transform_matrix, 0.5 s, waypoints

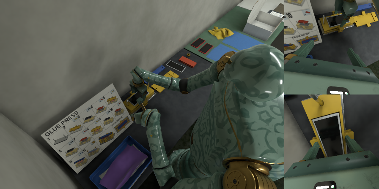R 489 -290 60, 0 0 -100, -86 51 0, 85. L 414 -88 182, 28 -56 -78, -89 -46 1, 110. Base. Camera 315 383 992, 13 -59 -80, -98 -21 0
right matrix: -0.510 -0.860 0.005 0.489 -0.860 0.510 0.000 -0.290 -0.002 -0.004 -1.000 0.060; gripper: 0.085
left matrix: 0.369 -0.887 0.279 0.414 -0.691 -0.462 -0.555 -0.088 0.621 0.012 -0.784 0.182; gripper: 0.110
base: 0.000 0.000 0.000

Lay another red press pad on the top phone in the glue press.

right matrix: -0.511 -0.860 0.005 0.489 -0.860 0.511 0.001 -0.291 -0.003 -0.004 -1.000 0.083
left matrix: 0.368 -0.887 0.280 0.414 -0.692 -0.463 -0.554 -0.088 0.621 0.011 -0.784 0.182
